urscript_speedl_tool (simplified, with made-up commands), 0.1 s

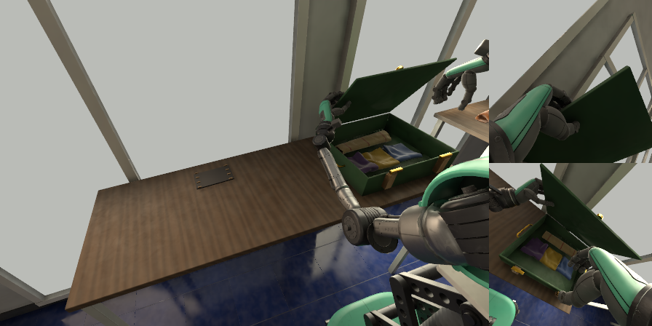R 600 354 658, 4 99 -13, -29 13 95, 55, tips 15 12 125, 21 82 125, 4 82 125, -12 82 122, -27 84 110. L 358 409 850, 85 -14 50, 49 51 -71, 25, tips 14 -26 125, 21 -67 125, 4 -66 125, -12 -67 122, -28 -68 109. Base. Camera 700, -5 63 77, 100 8 0

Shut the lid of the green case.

right: speedl(in_tool([0.000, 0.000, 0.000, 0.00, 0.00, 0.00]), a=5)
right: rq_move(107)
right: set_thumb([0.000, 0.000, 0.000])
right: set_index([0.000, 0.000, 0.000])
right: set_middle([0.000, 0.000, 0.000])
right: set_ring([0.000, 0.000, 0.000])
right: set_little([0.000, 0.000, 0.000])
left: speedl(in_tool([0.009, 0.064, -0.017, -0.13, 0.07, 0.27]), a=5)
left: rq_move(197)
left: set_thumb([0.000, 0.000, 0.000])
left: set_index([0.000, 0.000, 0.000])
left: set_middle([0.000, 0.000, 0.000])
left: set_ring([0.000, 0.000, 0.000])
left: set_little([0.000, 0.000, 0.000])
set_base([0.000, 0.000, 0.00])
